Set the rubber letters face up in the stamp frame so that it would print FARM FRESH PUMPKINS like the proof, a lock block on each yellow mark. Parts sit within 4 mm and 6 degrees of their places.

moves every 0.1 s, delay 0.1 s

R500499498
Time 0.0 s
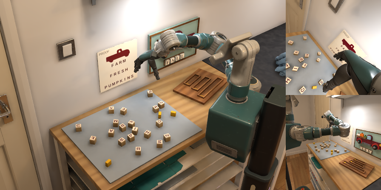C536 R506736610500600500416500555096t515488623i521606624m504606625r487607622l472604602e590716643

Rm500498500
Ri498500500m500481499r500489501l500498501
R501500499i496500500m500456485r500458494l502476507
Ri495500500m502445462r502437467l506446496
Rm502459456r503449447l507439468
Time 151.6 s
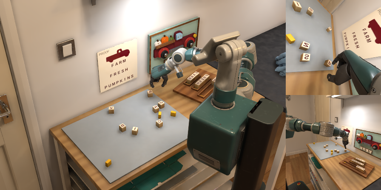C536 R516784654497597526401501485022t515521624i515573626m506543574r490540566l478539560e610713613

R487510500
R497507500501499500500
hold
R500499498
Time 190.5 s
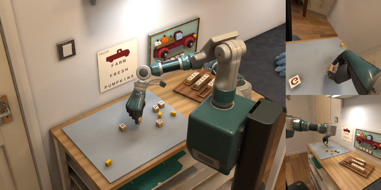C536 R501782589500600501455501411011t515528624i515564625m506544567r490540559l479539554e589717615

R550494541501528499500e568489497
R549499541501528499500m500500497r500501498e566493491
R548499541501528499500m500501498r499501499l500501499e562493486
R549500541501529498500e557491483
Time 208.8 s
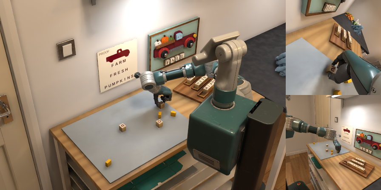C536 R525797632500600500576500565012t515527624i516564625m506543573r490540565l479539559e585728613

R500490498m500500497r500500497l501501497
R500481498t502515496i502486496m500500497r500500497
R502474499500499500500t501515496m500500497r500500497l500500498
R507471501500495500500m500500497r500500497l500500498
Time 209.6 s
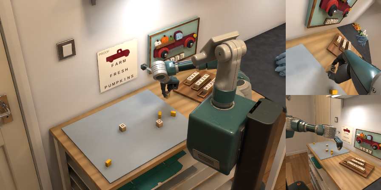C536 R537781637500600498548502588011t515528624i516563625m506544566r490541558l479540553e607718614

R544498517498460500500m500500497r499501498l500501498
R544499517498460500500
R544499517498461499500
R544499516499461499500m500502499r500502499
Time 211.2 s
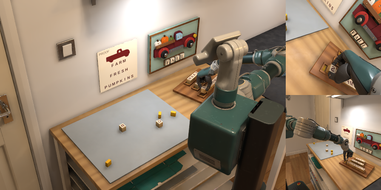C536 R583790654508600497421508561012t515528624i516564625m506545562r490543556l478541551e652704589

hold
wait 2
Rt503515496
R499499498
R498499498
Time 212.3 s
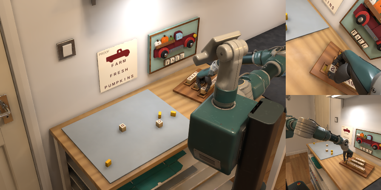C536 R582790654508600497421508561012t517528624i516564625m506545562r490543556l478541551e652704589

R501502502499499501500
R501503502t500515496
R500504502500499500500
R499505500501499501500
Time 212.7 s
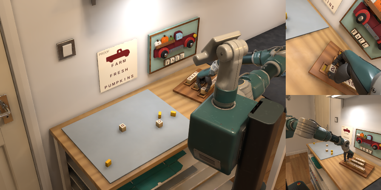C536 R583791656507600496420508560012t516528624i516564625m506545562r490543556l478541551e651705590

R500504498503500504500
R502503497504500505500
R503502497504500504500
R502502498503500503500t501508498i501492498
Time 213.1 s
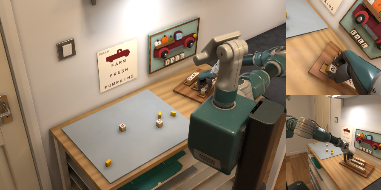C536 R583793656501600501420501560012t516528624i516564625m506545562r490543556l478541551e652705589

Rt500501500i500499500
R500501499t500499500i500501500
Rt500498500i500501500
Rt500498500i500502500
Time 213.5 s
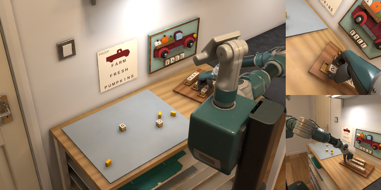C536 R584794656500600502420499560015t516525624i515566626m506546562r490543556l478541551e652705589

Rt500497500i500502500
R499499498t500494500i500507500m500499504r500499502l500499502
Rt499496500m500498507r500498506l500499503
Rm500498507r500499504
Rm500499507r500497504l501499505
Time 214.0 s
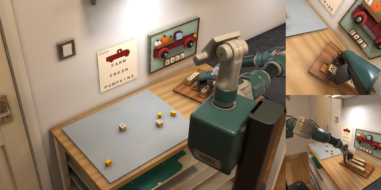C536 R583794656500600502420499560022t516521624i515572626m506543569r490541560l478540554e652705589

R499495498m500500505r500498504
R499487498l501499504
R495479493500498500500l500500502
R485475483500491500500m500500501r500500502
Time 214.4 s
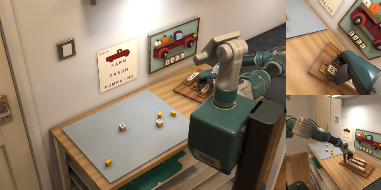C536 R583789655500600502419499559023t515521624i515573626m506543573r490539564l479539559e654704587

R472478470500484500500l500500501
R461487458499478500500r500501501
R455495451499475500500r500501501
R452499449500474500500
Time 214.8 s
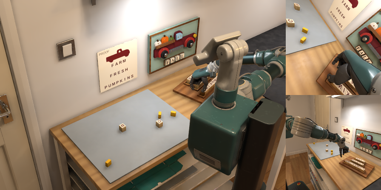C536 R568783639500600502406499533023t515521624i515573626m506543574r490540566l479539559e653704588

R452500449500475500500
R452500449499476500500
R453499449499477500500
R453500449499478500500
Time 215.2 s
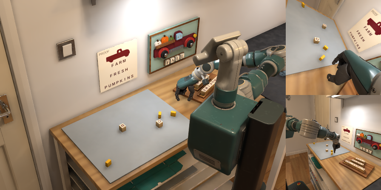C536 R547783618499600501400499497023t515521624i515573626m506543574r490540566l479539560e645707596

R453500449500479500500
R453500448500480500500
R453499448500481500500e456513524
R453499448499482500500
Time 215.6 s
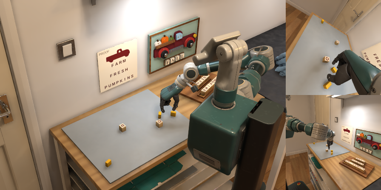C536 R527783597500600501405500467023t515521624i515573626m506543574r490540566l479539560e628714607

R453499450500483500500
R453500449500484500500
R453499449500485501500
R453499449499485501500e435510506
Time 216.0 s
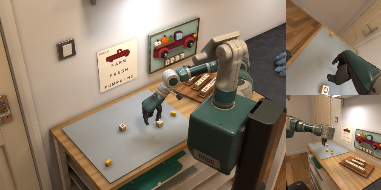C536 R507783576500600501416500445023t515521624i515573626m506543574r490540566l479539560e603720614

R454500448499486500500
R453499448500487500500
R454499448500488500500
R454499449500489501500
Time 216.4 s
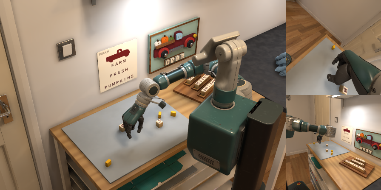C536 R486783555500600500429500430023t515521624i515573626m506543574r490540566l479539560e573724612

R456500451500490501500e438504478
R459500454500492501500
R464501460500494500500
R473505468500495500500
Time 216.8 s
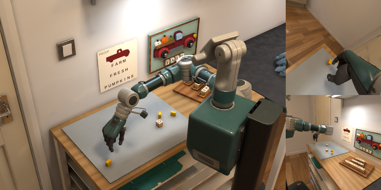C536 R468784536500600500438500422023t515521624i515573626m506543574r490540566l479539560e548726602

R482508478
R491510489500499501500
R497509496
hold
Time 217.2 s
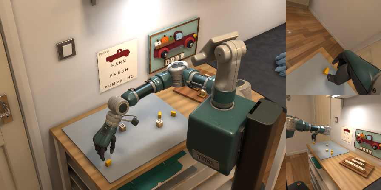C536 R463787530500600500440500420023t515521624i515573626m506543574r490540566l479539560e542729598

R500501499
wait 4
R501500499
hold
hold
hold
R502505498
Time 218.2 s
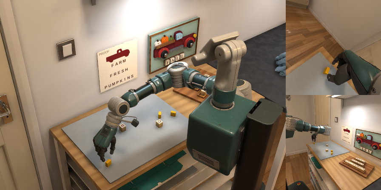C536 R463788530500600500440500420023t515521624i515573626m506543574r490540566l479539560e542730598

R503511498
R502515498
R501515499t500503500i500496500
R501513498t500505500i500493500
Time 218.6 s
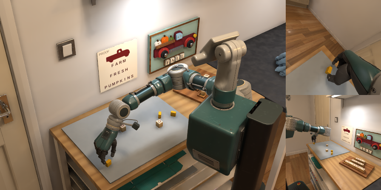C536 R464793530500600500440500420022t515521624i516572626m506543574r490540566l479539560e543733597

R500509498t500505500
R500504498t500505500i500493500
Rt500504500i500493500
Rt499505500i500493500
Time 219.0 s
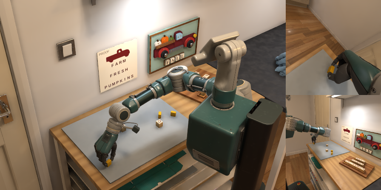C536 R464796530500600500440500420013t515526625i515565626m506543574r490540566l479539560e543734597

Rt500504499i500494498
Rt501510497i502490496m500500498r500500498l500500498
Rt502515495i503486494m500500497r500500497l501500497
R500499499i502486495
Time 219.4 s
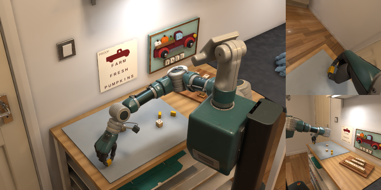C536 R464796530500600500440500420011t515527624i516563625m507543572r490540564l479539558e543734597

R501491499t501516496m500500497r500500497l501501497e498491502
R501482500t501515496m500500497r500500497e499487504
R503474503501501500500m500500497l500500498
R507472509500503500500m500500497r500500497l500500498
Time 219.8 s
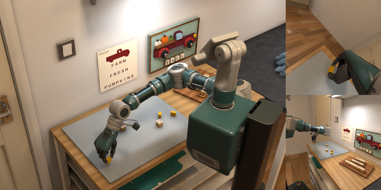C536 R464789531500600500440500420011t515527624i515563625m507544569r490540561l479540555e543729598

R517474526500508500500
R529482543501514499500m500500497r500501497l500501498
R536489553501517499500e553486529
R538495556501517499500m500500497l500501498
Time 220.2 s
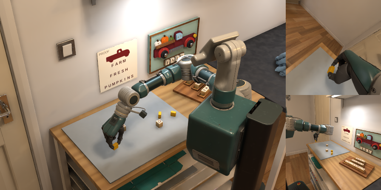C536 R475781547500600501427501432011t515527624i515563625m507544566r490541558l479541553e560723609

R537499556501517499500m500501498r499501498
R537500555501518499500
R537500556501518499500e559491509
R538500556501517499500m500501499r500502499e559488505
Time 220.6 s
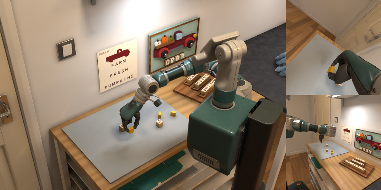C536 R491781572501600502411502454012t515527624i515563625m507545564r490541556l478541551e586720615

R538500556501517499500
R537500556501518498500
R537499556501518498500
R537499556501517499500
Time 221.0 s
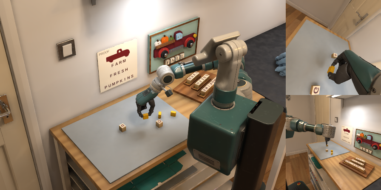C536 R508781596503600502402504478012t515527624i515563625m507545563r490543556l478541551e609717613

R538500556501517499500
R538500557501518498500
R537499556501518498500
R537499556501517499500
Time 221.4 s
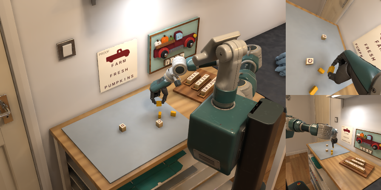C536 R524781621506600501400506504012t515527624i515563625m507545563r490543556l478541551e625714608

R537499556500517499500
R538499556500518499500
R538499556501518499500
R538499556501518498500
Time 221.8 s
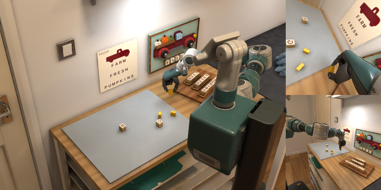C536 R541781645507600499405507530012t515527624i515563625m507545563r490543556l478541551e633712604

R537499556500518498500
R536499555500517499500
R534502551501516499500
R530505544501514499500e492500506
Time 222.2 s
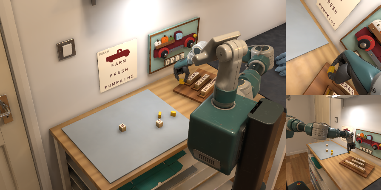C536 R557782669508600497416509553012t515527624i515563625m507545563r490543556l478541551e633712604

R521512531501510499500
R512517518501506499500
R505519506
R501513501
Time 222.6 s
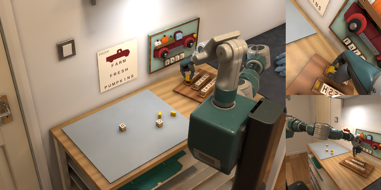C536 R563788679509600496422510561012t515527624i515563625m507545563r490543556l478541551e629713606

R500506498
R500501498
hold
hold
hold
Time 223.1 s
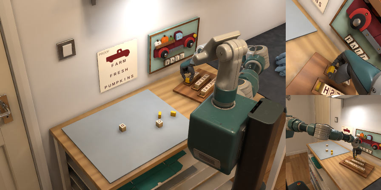C536 R563790679509600496422510561012t515527624i515563625m507545563r490543556l478541551e629714606

hold
R500498497
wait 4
R500501500500501501500
R500503502499501501500
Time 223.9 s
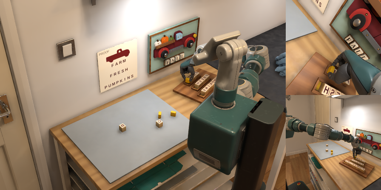C536 R563790679509600496422509561012t515527624i515563625m507545563r490543556l478541551e629714606

R500504502499501501500
R499504501
R499503500
R501503498502500503500
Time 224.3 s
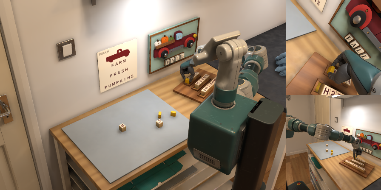C536 R563792680508600495422509562012t515527624i515563625m507545563r490543556l478541551e627715607

R502503497504500505500
R502502497504500505500
R501501497503500504500
hold
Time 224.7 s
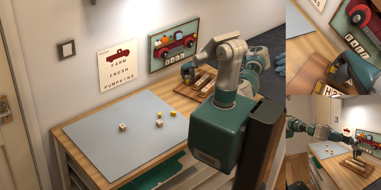C536 R563794680502600499422502563012t515527624i515563625m507545563r490543556l478541551e630714606

R500501498t501509498i501492498
Rt500502500i500499500
Rt500499500i500501500
Rt500498500i500501500
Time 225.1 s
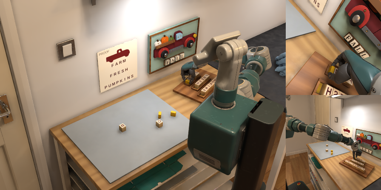C536 R563794680501600500422500563014t515526624i515564625m507545563r490543556l478541551e630714605

Rt500498500i500502500
Rt500498500i500502500
Rt500495500i500507500m500499503r500498502l500499502
Rt500496500m500499506r500499504l500499503
Rt500498500i500505500r500497504l501497504
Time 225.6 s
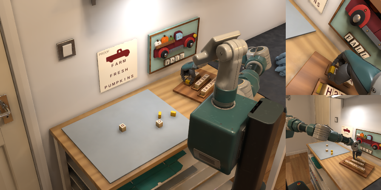C536 R563794680501600500422501563020t515522624i515569625m507545564r490542557l478541552e630714606

Rm499500506r500499506l501499505
Ri500501500m499500505r500499503
Rm500499505r500500502l500500503
Rm500500502r500500502
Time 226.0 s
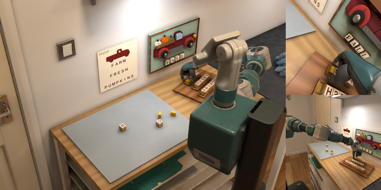C536 R563794680501600500422501563023t515521624i515573625m506544572r490540563l479539557e630714605

Rm500500502l500500502
Rr500500502
R500495498r500500502
R500487498
R498479493
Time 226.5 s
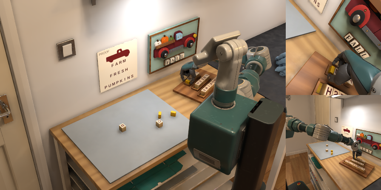C536 R564793680501600500422501563022t515521624i515573625m506544574r490540565l478539560e631714605

R493476479500497500500
R488478464500494500500
R482486449500492500500
R479493439500491500500
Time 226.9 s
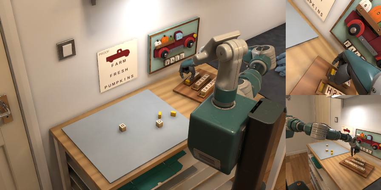C536 R560784669501600500419500558022t515521624i515573625m506544574r490540566l478539560e638710601

R478498436500490500500
R478499436500490500500
R477500436499490500500
R478500437499490500500
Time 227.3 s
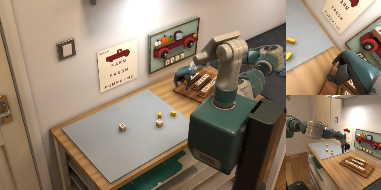C536 R550783643501600501411500546022t515521624i515573625m506544574r490540566l478539560e642708598

R480500442499490501500
R483502449499492501500
R485505458500493500500
R489508469500495500500
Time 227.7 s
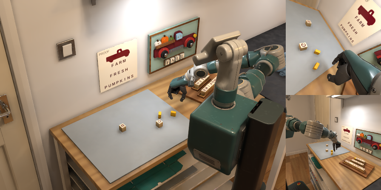C536 R542784620500600500406500534022t515521624i515573625m506544574r490540566l478539560e641709599

R494510482
R498509491499499500500
R500505496
hold
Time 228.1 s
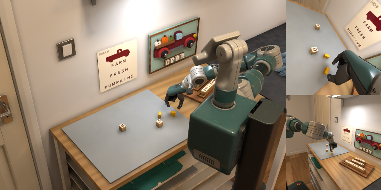C536 R539788613500600500405500530022t515521624i515573625m506544574r490540566l478539560e640710600

R500500499
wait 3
R500500500
hold
hold
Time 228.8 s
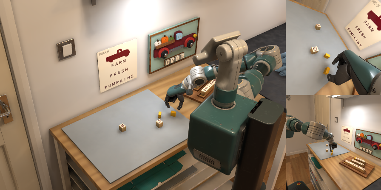C536 R539788614500600500405500530022t515521624i515573625m506544574r490540566l478539560e640710600

hold
R500504497
R501509495501501500500
R501513496
R500514497500501500500t500503500i500497500
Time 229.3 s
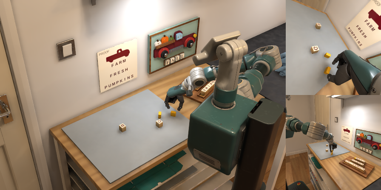C536 R540791613500600500405500531022t515521624i515573625m506544574r490540566l478539560e639711601

R500513498t500505500i500495500
R500509499i500495500
R500504499t500504500i500494500
Rt500504500i500495500
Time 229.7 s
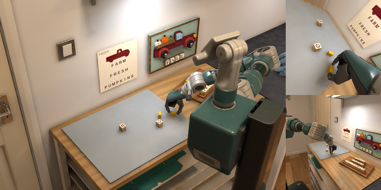C536 R539796613500600500405500532016t515525624i515568626m506544574r490540566l478539560e637712601

Rt500504500i500494500
Rt500500499i500498500
Rt501505499i501493498m500500499r500500499l500500499
Rt501511497i502488496m500500497r500500497l501500497
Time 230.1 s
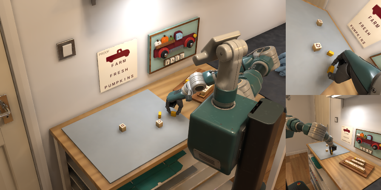C536 R539796613500600500405500532013t515527624i515565626m506544574r490540566l478539560e637712601

R500498499t501515496i502486495
R500490499m500500497r500500497
R500480499t501515496m500500497r500500497l501500497
R503473504500501500500m500500497
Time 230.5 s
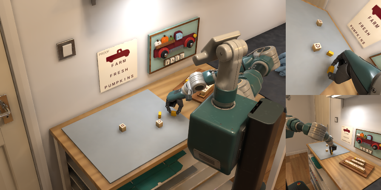C536 R539793613500600500405500532011t515528624i516563625m506544571r490540562l479539557e639711601

R508471511500503500500m500500497r500500497
R519476529500506499500m500500497r500500497l500500498
R529483546500508497500
R534491555499510497500t502515496m500500497r500501498l500501498
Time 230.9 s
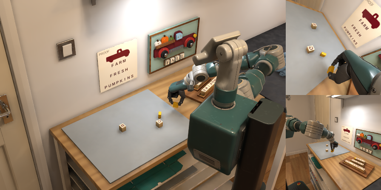C536 R545783622502600500407501538011t515528624i516563625m506544567r490540559l479539554e644707596

R535496557499511497500
R535498558500511497500m500500497r499501499
R535499557500510497500
R533500553500510497500m500501498r499501499l500501499
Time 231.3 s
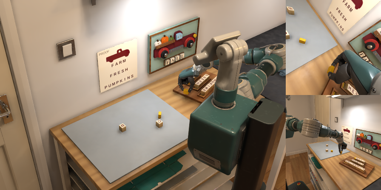C536 R561781647506600498414506551011t515528624i516564625m506544564r490541557l479540552e646706595

R530503548500509497500
R523511536500507498500
R515518522500505499500r500502499l500501499
R507518509
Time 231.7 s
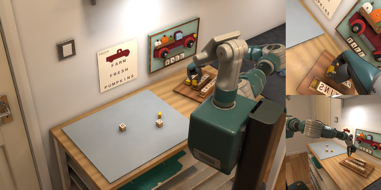C536 R572785666508600496421509561012t515528624i515564625m506545562r490542557l478541551e642708598

R502514502
R500508499
hold
hold
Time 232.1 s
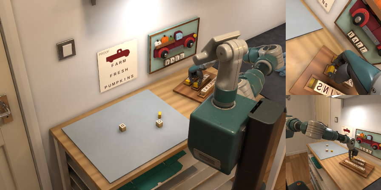C536 R573790667509600496422509562012t515528624i515564625m506545562r490543556l478542551e641709599

hold
hold
hold
R500498497
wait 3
